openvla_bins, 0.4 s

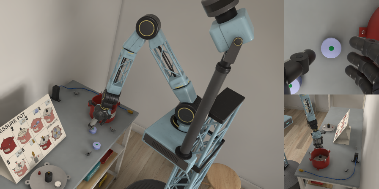R -300 186 1842, -42 62 66, 46 -48 74, 56, tips 0 -41 176, 30 39 178, 0 39 178, -30 38 178. Camera 1355, 23 -78 -58

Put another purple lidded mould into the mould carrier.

125 137 135 130 117 120 95 128 128 128 128 128 128 128 128 128 128 128 128
